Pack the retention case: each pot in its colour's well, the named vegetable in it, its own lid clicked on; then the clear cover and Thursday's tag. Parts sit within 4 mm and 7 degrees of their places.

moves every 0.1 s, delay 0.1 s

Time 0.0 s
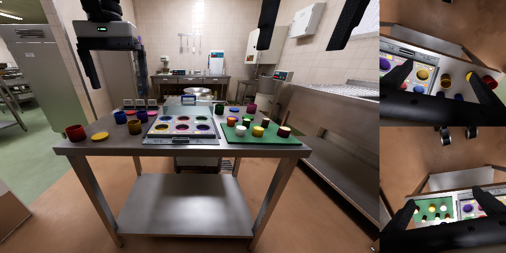C527 R543498309500600500400500494110e584478260 L456518334500600500400500494110e427483271

hold
R500498500 L500498500
R500493500e500494500 L500493500e500493500
R500487500e501486500 L500487500e499486500
R500482500e501481500 L500482500e499480500
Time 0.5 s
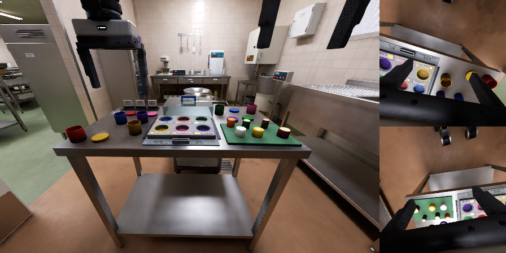C527 R543498309500600500400500494110e584478260 L456517334500600500400500494110e427484271

R500477500e499479500 L500478500e501479500
R500474500e497478500 L500474500e503479501
R500477500e498479500 L500476500e501480500
R500480500e500480500 L500480500e500480500
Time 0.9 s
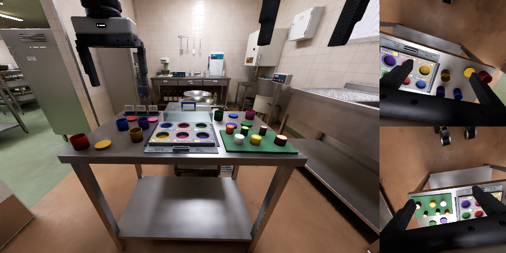C527 R543497309500600500400500494110e583477261 L456516334500600500400500494110e428483271

R500481500e500480500 L500481500e500480500
R500480500e500480500 L500480500e500480500
R500479500e500480500 L500479500e500480500
R500480500e500480500 L500480500e500480500
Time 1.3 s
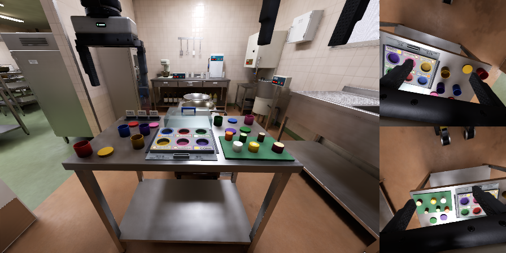C527 R543496309500600500400500494110e583478261 L456516334500600500400500494110e428484271

R500481500e500480500 L500481500e500480500
R500480500e500480500 L500480500e500480500
R500480500e500480500 L500480500e500480500
R500480500e500480500 L500480500e500480500
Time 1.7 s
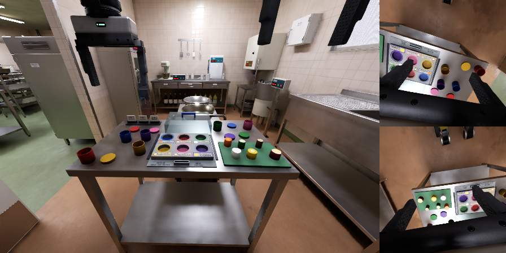C527 R543496309500600500400500494110e583478260 L456516334500600500400500494110e428484271

R500480500e500480500 L500480500e500480500
R500483500e502481500 L500483500e499480500
R500488500e504483500 L500488500e497481499
Le498489499
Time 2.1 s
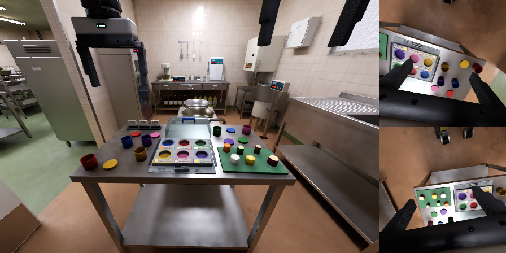C527 R543497308500600500400500494110e583478260 L456517334500600500400500494110e428484271

hold
hold
hold
hold
hold
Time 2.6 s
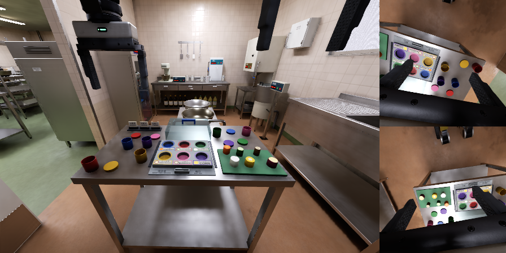C527 R543498309500600500400500494110e584478260 L456518334500600500400500494110e427483271

B500500506
B500500517
B500500531
B500500544
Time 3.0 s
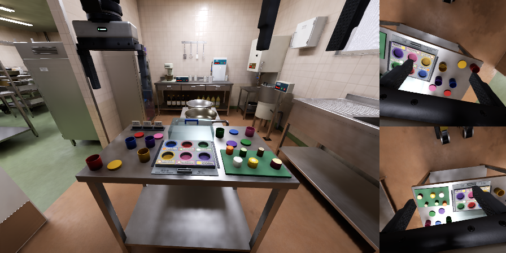C527 R543498309500600500400500494110e585478259 L456518334500600500400500494110e428483272

R499499500 L498500500 B500500555
B500500564
R499500500 B500500569
B500500572
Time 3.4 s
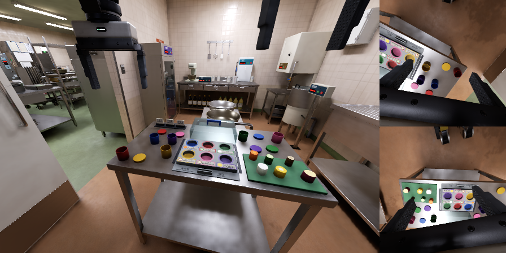C527 R543498309500600500400500494110e585478258 L455518334500600500400500494110e428483273

R499500500 L500499499 B500500572
B500500569
R500500500 B500500563
B500500554
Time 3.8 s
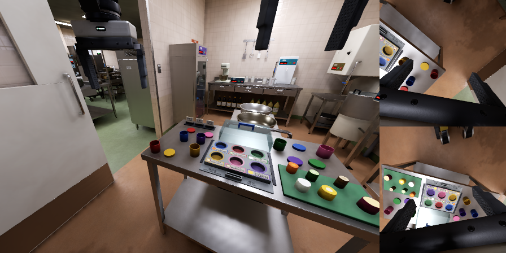C527 R543498309500600500400500494110e584478261 L455517334500600500400500494110e427483271

L501500500 B500500543
B500500531
L501500501 B500500517
R502500499 L502500501 B502500505
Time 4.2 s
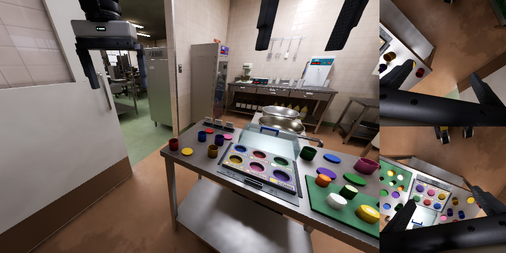C527 R543498309500600500400500494110e584478260 L456517334500600500400500494110e427483271

B510500500
R501500501 B523500499
B535500500
B545500500
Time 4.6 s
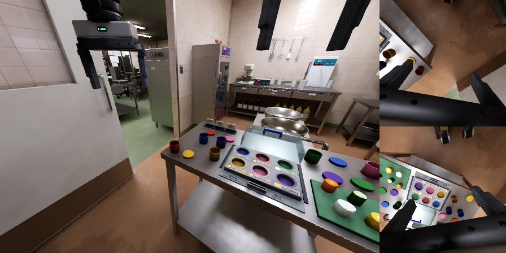C527 R543498309500600500400500494110e584478261 L456517334500600500400500494110e427483271

B553500500
B559500500
R500500501 B562500500
B563500500
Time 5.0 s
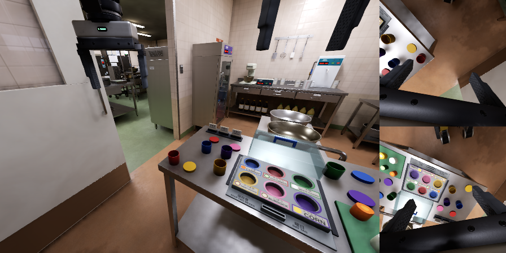C527 R543498309500600500400500494110e584478260 L456517334500600500400500494110e427483271

B561500500
B556500500
B548500500
B539500500
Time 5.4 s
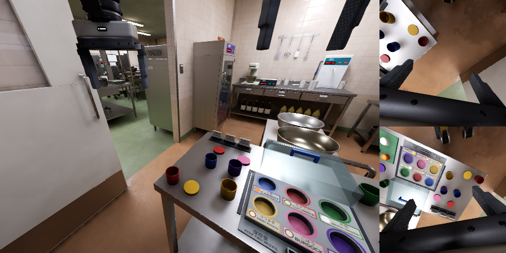C527 R543498309500600500400500494110e584478260 L456518334500600500400500494110e427483271

B529500500
B517500500
B506500498
B500500490
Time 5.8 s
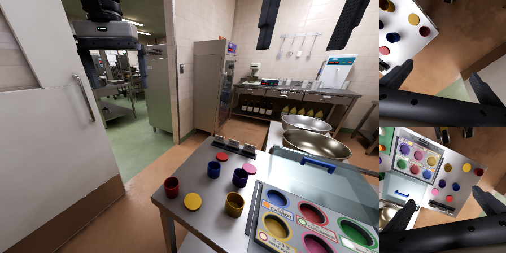C527 R543498309500600500400500494110e584478260 L456518334500600500400500494110e427483270

B499500477
B500500462
L502501501 B500500449
R501500500 B500500439
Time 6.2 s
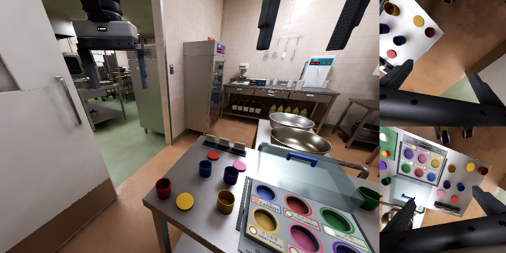C527 R543498309500600500400500494110e583478262 L456518334500600500400500494110e426483270

B500500433
R501500499 B501500430
L500500501 B501500429
B500500432
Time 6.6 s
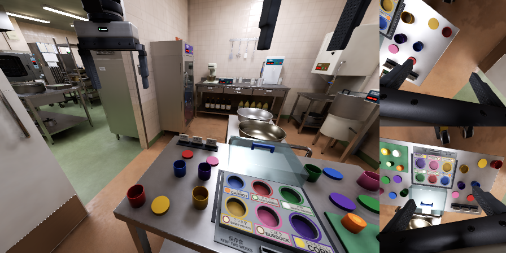C527 R543498308500600500400500494110e583478263 L456518334500600500400500494110e426483269

B500500438
B500500447
L499500500 B500500458
B500500472
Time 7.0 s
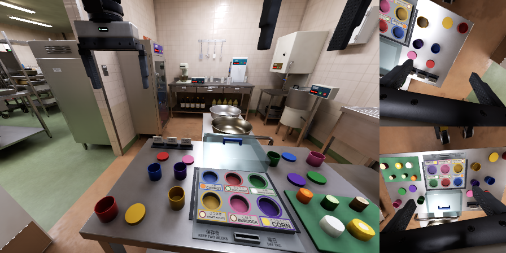C527 R543498308500600500400500494110e584478262 L456518334500600500400500494110e427483270

R499500500 B500500487
R498500501 L498500499
hold
hold
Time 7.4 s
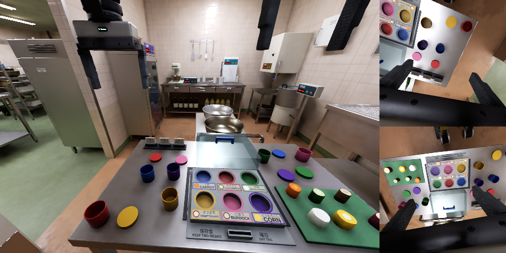C527 R543498309500600500400500494110e584478260 L456518334500600500400500494110e427483271

hold
hold
hold
L499502500500498500500
L499504499499496500500
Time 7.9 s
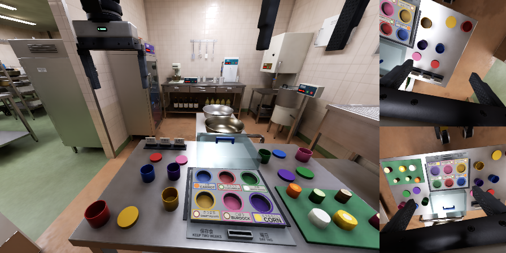C527 R543498309500600500400500494110e584478261 L456518334500600500400500493110e427483271

L498505499498495500500
L498507498498492500500e494505504
L498510498497490500500e491507504
L497512498497488500500e491506504
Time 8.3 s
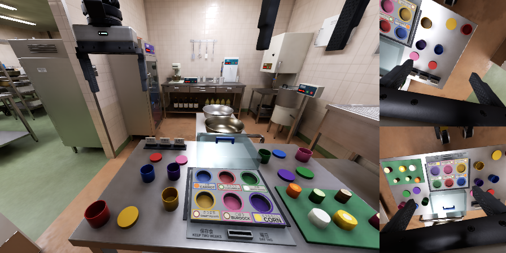C527 R543498309500600500400500494110e584478261 L455520334500600498401500485110e426484272

L496513497497486500500e489507504
L496514496496484500500e488509504
L495516495496482501500e488510504
L495517495496480502500e487510504
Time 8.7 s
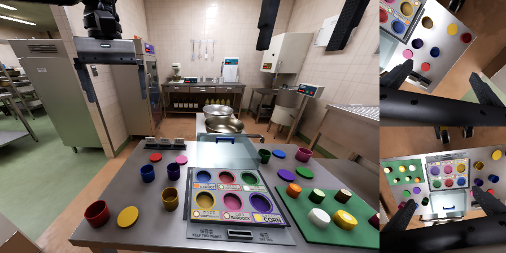C527 R543498309500600500400500494110e584478261 L453526332501600492408498461110e420489274

L494517494496479502500e485511504
L494517493496478502500e484513504
L494518493496476502500e484514504
L493518493496475503500e483515503
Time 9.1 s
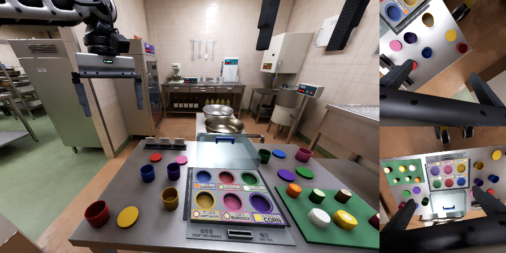C527 R543498309500600500400500494110e584478261 L451533330501599487422493437110e415492275

L493518492497474504500e482516502
L493518491497472504500e482517501
L492517491498471504500e482517500
L492517492498471505500e483517500
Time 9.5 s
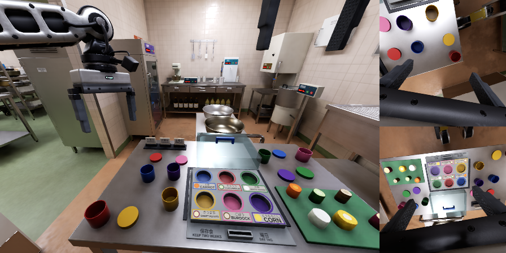C527 R543498309500600500400500494110e584478261 L448542325502598482459485410110e405501276

L491516492498470505500e483518499
L491515491499470505500e482518498
L491514491500470505500e482518496
L491514491500469505500e483518495
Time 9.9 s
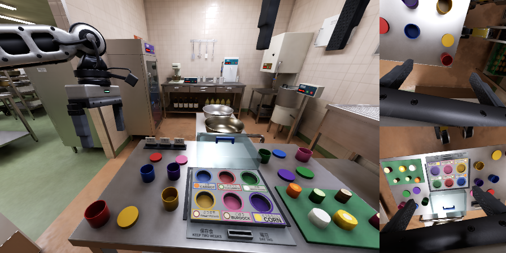C527 R543498309500600500400500494110e584478261 L444548322503598482498482402110e399507276

L490513491501469505500e484518494
L490512492501469505500e485517494
L490511492501469505500e486516493
L490510492502470505500e486515492
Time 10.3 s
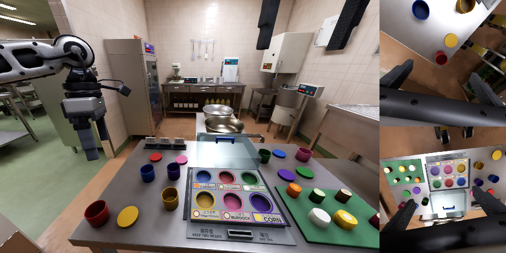C527 R543498309500600500400500494110e584478261 L439555318503599485549485414110e390517273

L490509492502471504500e487516492
L490508493502472503500e488514491
L490507493503473503500e489512490
L490506494503474503500e490512491
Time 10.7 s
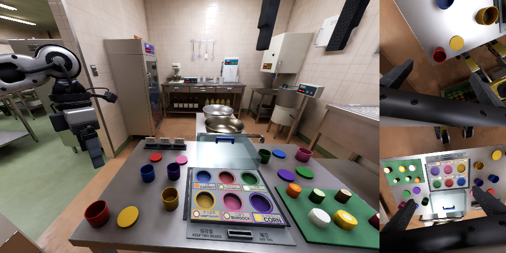C527 R543498309500600500400500494110e584478261 L435559315503599490582492443110e385523268

L491506494503476503500e491510491
L492506494502478503500e492510492
L493504495502479502500e493508492
L493503496503481501500e494506492
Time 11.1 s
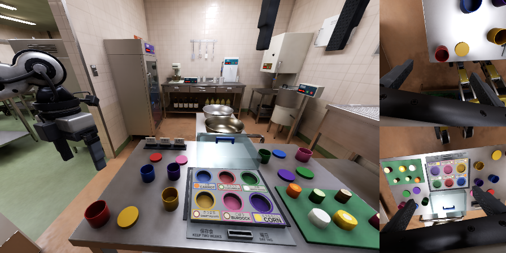C527 R543498309500600500400500494110e584478261 L431561312501600495597497476110e381527265

L493503496503484501500e495506493
L495503497502487501500e496506495
L496502497501489501500e497504496
L497501498501492501500e498502497
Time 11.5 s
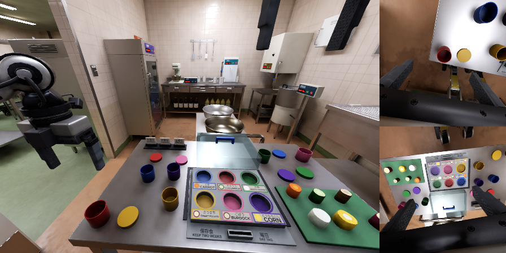C527 R543498309500600500400500494110e584478261 L429562311501600499600499497110e380529263

L498501499501495500500
L499501499500497500500
hold
L500500500
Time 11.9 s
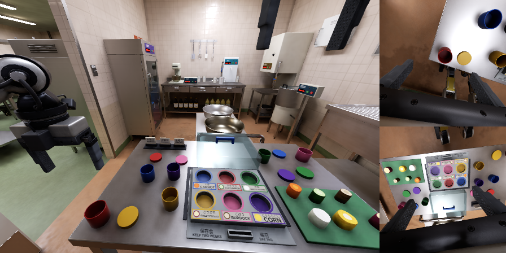C527 R543498309500600500400500494110e584478261 L428563310500600500600500507110e379530261

hold
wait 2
R499501501500501500500
R498503504500503499500
R497506508501505499500
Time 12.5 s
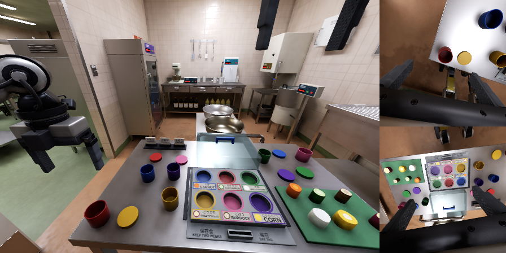C527 R543498309500600500400500495110e584478261 L427563310500600500600500506110e379530261

R495508511502508498500e498503509
R493511514502511498500e496504513
R490514518503514498500e494504514
R488517520504516497500e492505516
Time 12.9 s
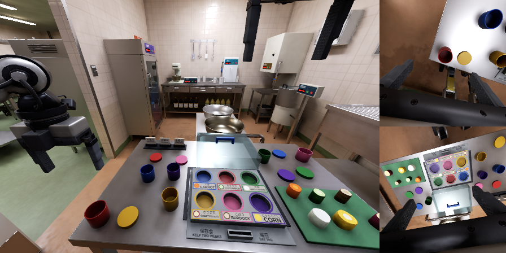C527 R540504316504600503401503512110e582479266 L428563310500600500600500506110e379530261

R486520522504517497500e491507518
R485523525505519498500e490509520
R483526527506521499500e490511522
R480529527507522499500e489513523
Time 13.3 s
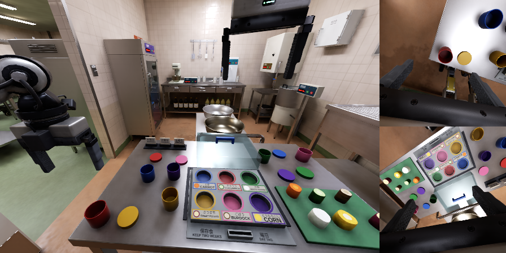C527 R533514326509599508409505541110e577483275 L427563310500600500600500506110e379530261

R478531527508522500500e488514524
R475533527509523502500e488517524
R473536526509524504500e487520525
R471537525509524506500e487522525
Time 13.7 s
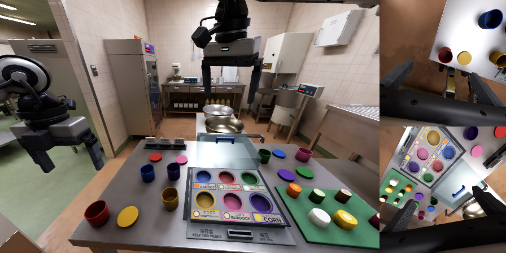C527 R524526337512598516426498567110e573488283 L428563310500600500600500506110e379530261

R468538523509524507500e486524524
R465539520509524509500e485526523
R463539517508524511500e486528522
R462538514507523513500e487529520
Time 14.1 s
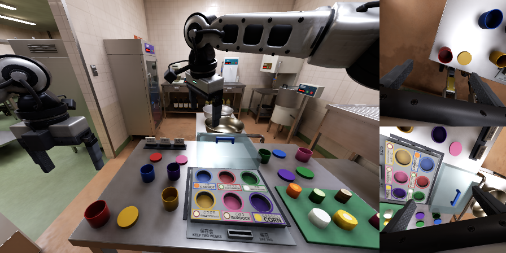C527 R509543347508596525456481588110e566498294 L428563310500600500600500506110e379530261

R462538511506523515500e487530518
R461537507504522516500e488532515
R460534504503522517500e487532513
R461531501502521518500e489531511
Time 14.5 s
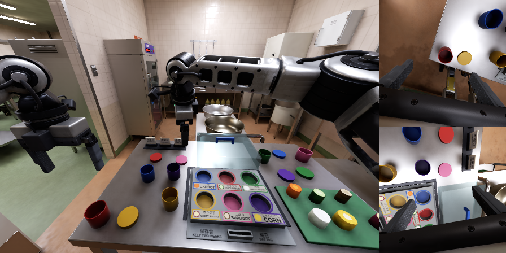C527 R492560351496595532493468595110e560512302 L427563310500600500600500506110e379530261

R462529499500520519500e491530509
R464526497499519518500e491530507
R466523495498518517500e491529505
R469519494496517517500e491527504
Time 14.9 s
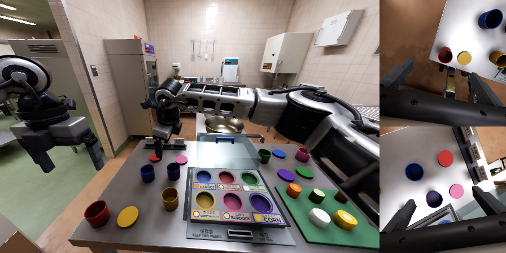C527 R475572350481592535530472591110e554526306 L428563310500600500600500506110e379530261

R472516494496515516500e491525503
R475514494496514514500e493522501
R478512493496512513500e493519501
R482509494496510511500e496516500
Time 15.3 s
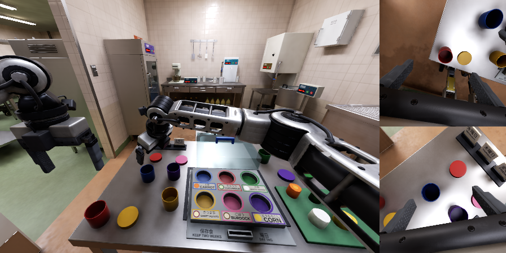C527 R462580347467587535557489581110e550539308 L428563310500600500600500506110e379530261

R486507495496508509500e495511500
R489505496497506507500e497510500 Le500503501
R493502498498504505500
R496502499
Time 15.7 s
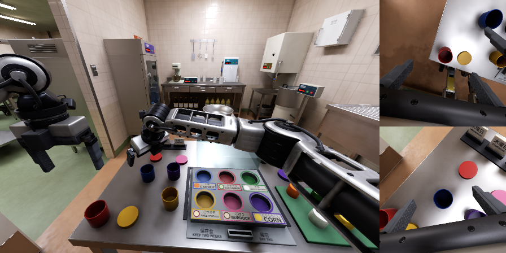C527 R457582345460585535566500575110e548543307 L428563310500600500600500506110e379530262

R499501500
hold
hold
R500506500500500500460
R499514500500500500460
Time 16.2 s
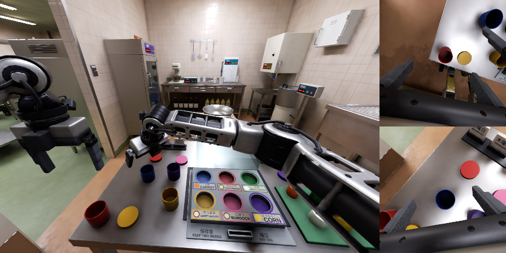C527 R457583345460585535566500575107e548544307 L428563310500600500600500506110e379530262

R499524500500500500477
R499531499
R500530499
R500525500
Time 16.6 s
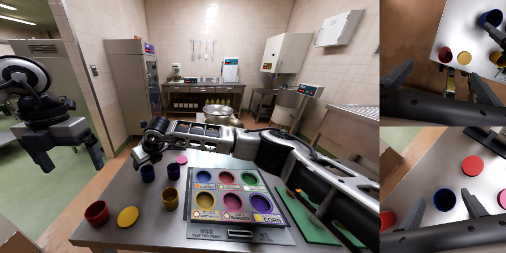C527 R456594345460585535566500575069e548550307 L428563310500600500600500506110e379530262

R500518500
R500511500
R500505500
R500502500
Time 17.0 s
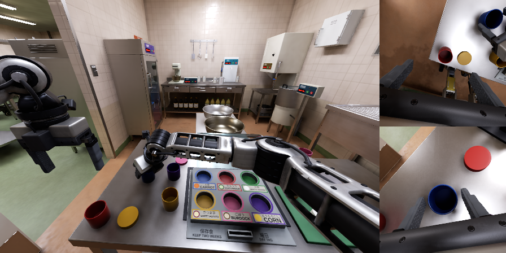C527 R456601345460585535566500575069e548553306 L428563310500600500600500506110e379530262

hold
hold
R500500500500500500479
hold
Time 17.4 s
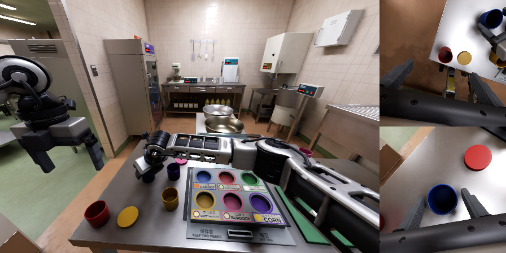C527 R456601345460585535566500575069e548553306 L428563310500600500600500506110e379530262

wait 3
R500500500500500500496
hold
hold
R500493500
R500485500
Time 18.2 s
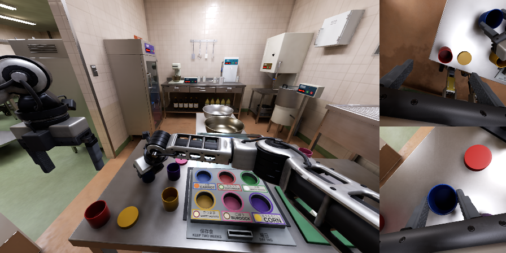C527 R456601345460585535566500575052e548553306 L428563310500600500600500506110e379530262

R502473500
R507464500
R523466499
R539475498
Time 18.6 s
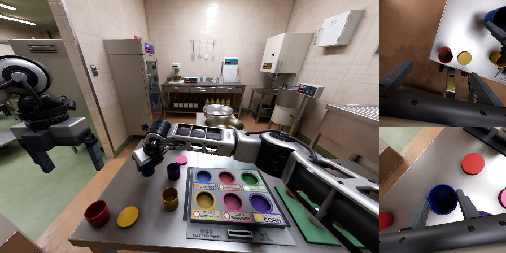C527 R458590345460585535566500575052e549547307 L428563310500600500600500506110e379530262

R548486498
R550495498
R551499498
R552501497
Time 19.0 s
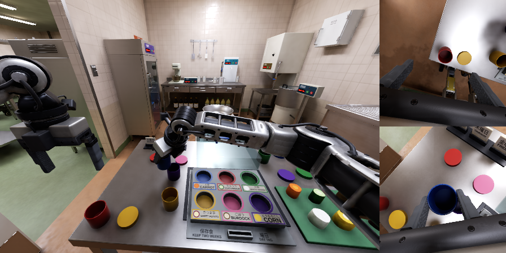C527 R477583344460585535566500575052e568545306 L428563310500600500600500506110e379530262

R552501497
R551502498
R548504498
R542506498
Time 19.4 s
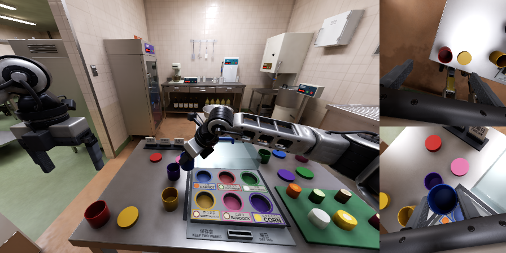C527 R503583343460585535566500575052e593546297 L427563310500600500600500506110e379530262

R529508499
R516509500
R506506500
hold
